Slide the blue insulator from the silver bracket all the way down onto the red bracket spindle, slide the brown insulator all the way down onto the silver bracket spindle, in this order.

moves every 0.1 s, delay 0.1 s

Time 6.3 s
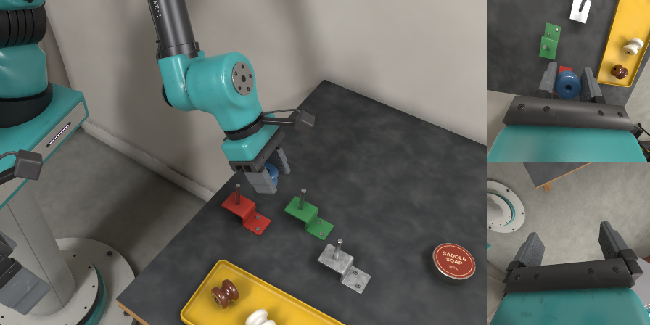C547 R437622321539592502567473431094 L514654387543587476449501414039

L468506525
L476506519500498501500
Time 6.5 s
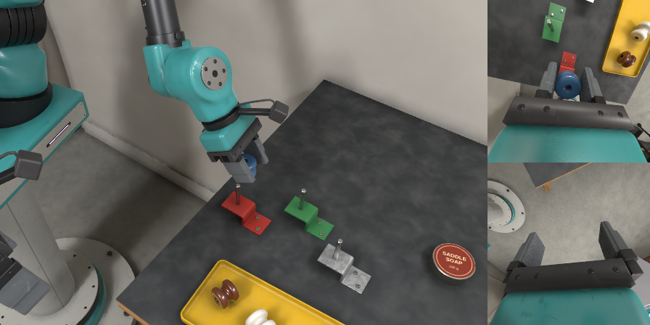C547 R437622321539592502567473431094 L505655393544587476451501413039

L484505513
L490503507
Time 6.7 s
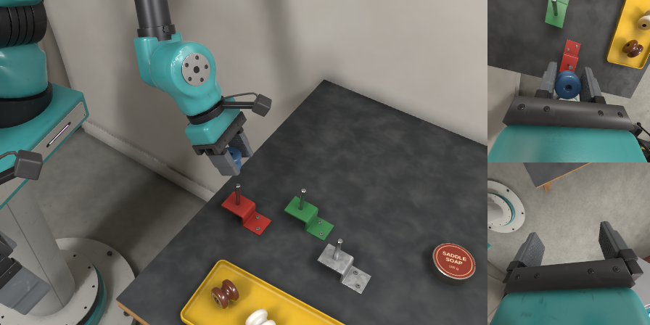C547 R437622321539592501567473431094 L500656397543587477453500412039

L495501503
L499501501
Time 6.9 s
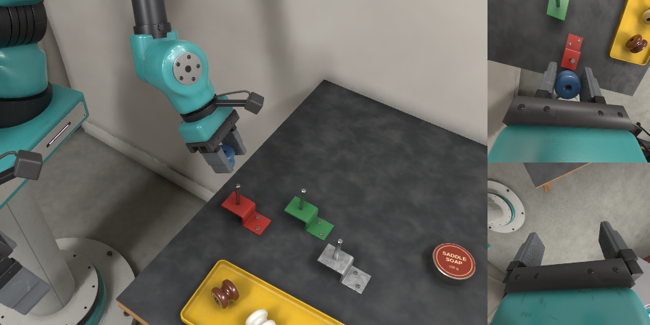C547 R437622321539592501567473430094 L497657399543587477453500412039

hold
L500500500
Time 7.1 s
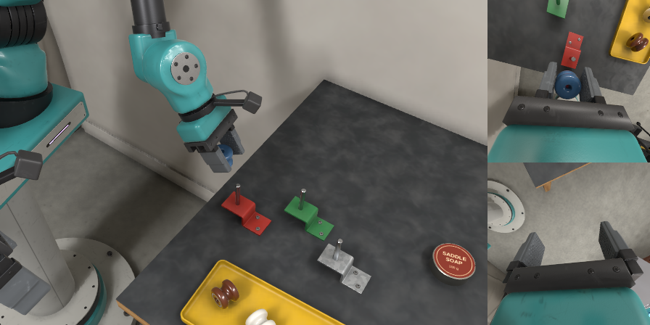C547 R437622321539592501567473431094 L497657399543587477453500412039

hold
hold
L504501496
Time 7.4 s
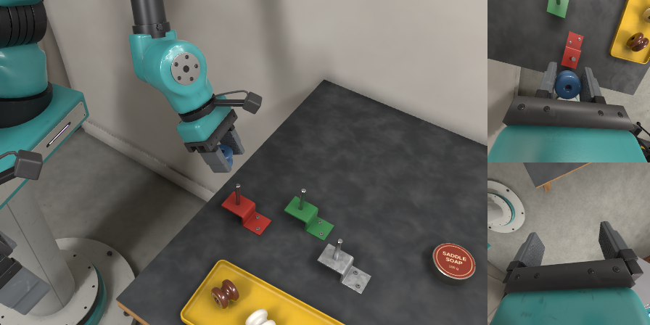C547 R437622321539592501567473431094 L497657399543587477453500412039

L509502491
L514504486
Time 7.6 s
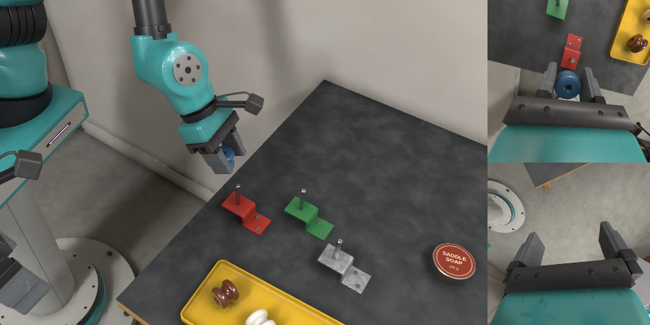C547 R437622321539592501567473431094 L498657398543587477453500412039

L516506485
L512510488
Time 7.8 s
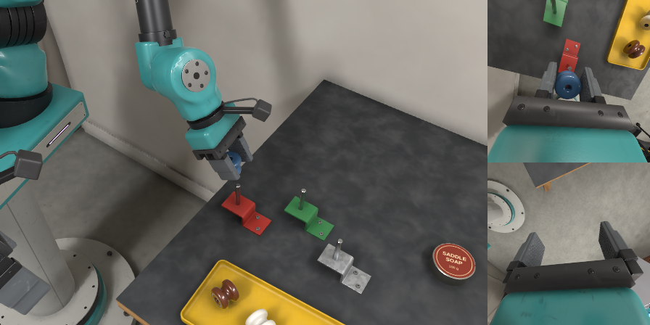C547 R437622321539592501567473431094 L502658395543587477453500412039

L507510494
L503510498
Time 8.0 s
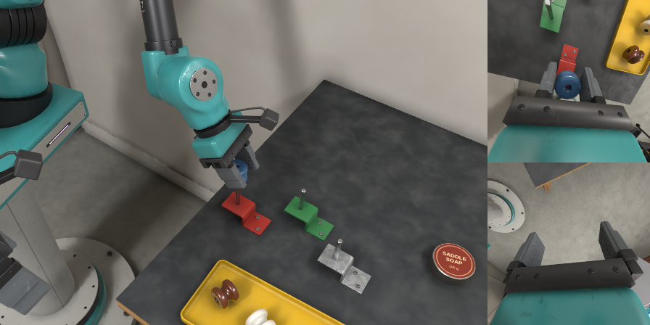C547 R437622321539592501567473431094 L504661392543587477453500412039

L500508500
L500507500
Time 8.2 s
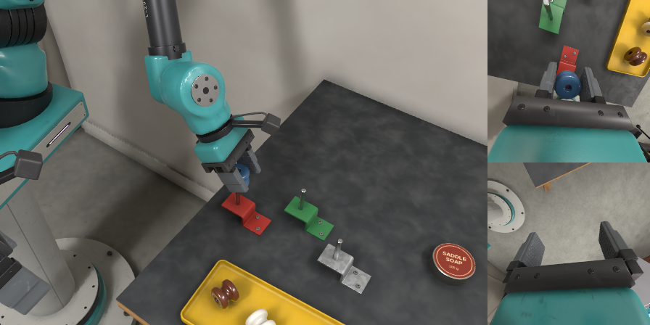C547 R437622321539592501567473431094 L504663392543587477453500412039

L500507500
L500506500
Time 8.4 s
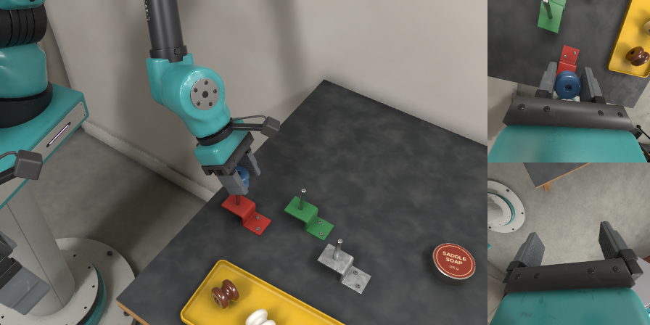C547 R437622321539592501567473431094 L504664392543587477453500412039

L500506500
L500509500
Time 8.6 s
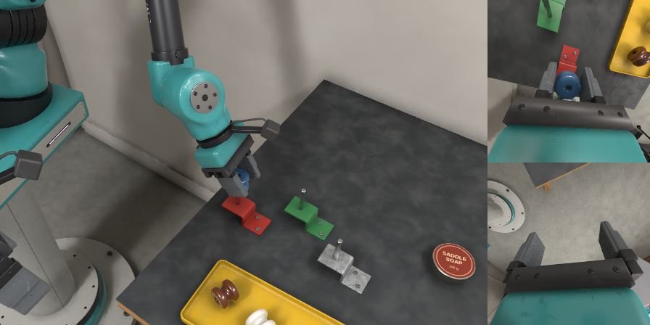C547 R437622321539592501567473431094 L504665392543587477453500412039

L500513500
L500516500499500500500
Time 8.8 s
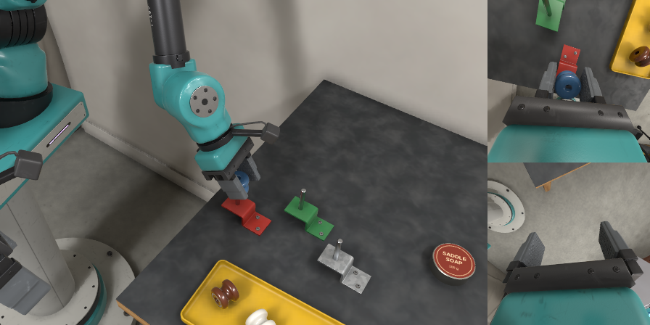C547 R437622321539592501567473431094 L504668392543587477453500412039

L500517500
L500516500
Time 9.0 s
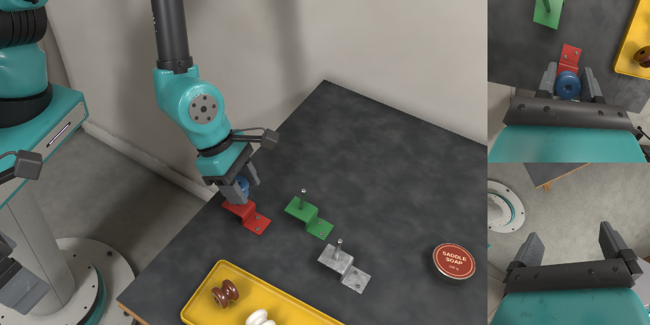C547 R437622321539592501567473431094 L504671392543587477453500412039

L500513500
L500509500
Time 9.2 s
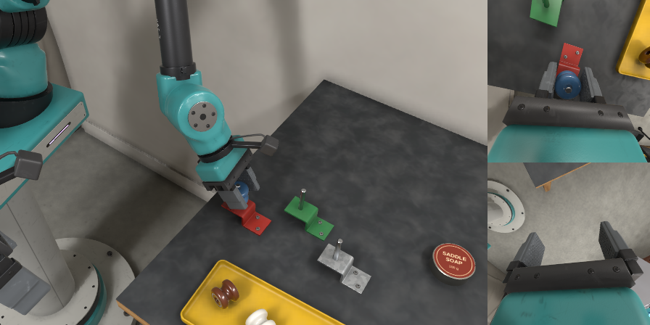C547 R437622321539592501567473431094 L504675392543587477453500412039

L500507500
hold
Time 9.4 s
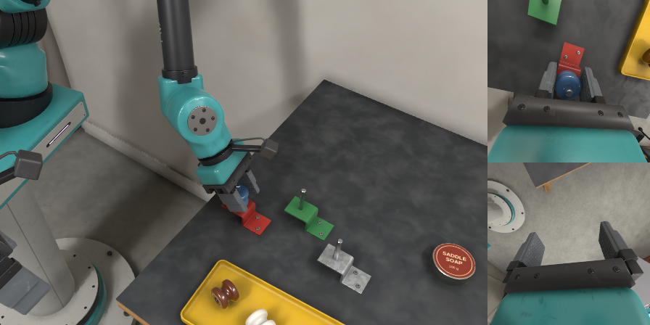C547 R437622321539592501567473431094 L504677392543587477453500412039

hold
hold
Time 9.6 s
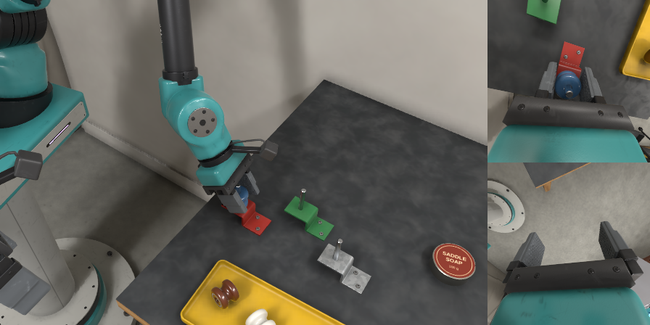C547 R437622321539592501567473431094 L504677392543587477453500412039

L500500500500500500517
hold
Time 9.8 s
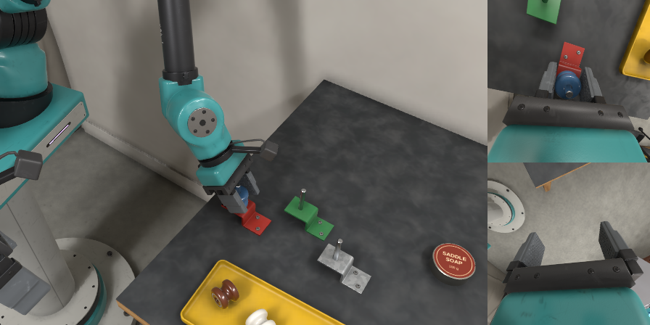C547 R437622321539592501567473431094 L504677392543587477453500412040

hold
hold
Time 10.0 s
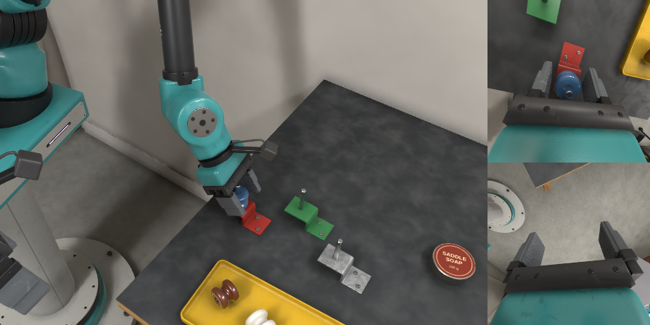C547 R437622321539592501567473431094 L504677392543587477453500412056

hold
hold
R504503502499500501500 L500495501
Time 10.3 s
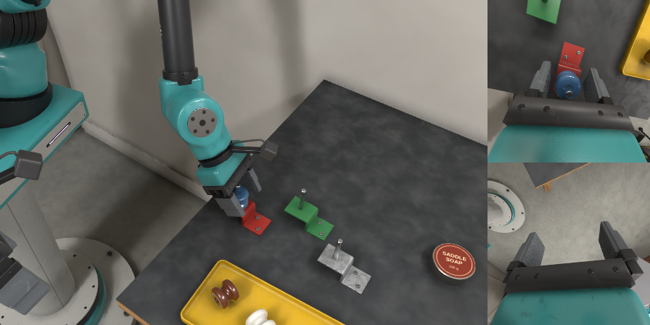C547 R437622321539592501567473431094 L504677392543587477453500412056

R510508505499501503500 L498489501
R519515509498502507500 L496479502
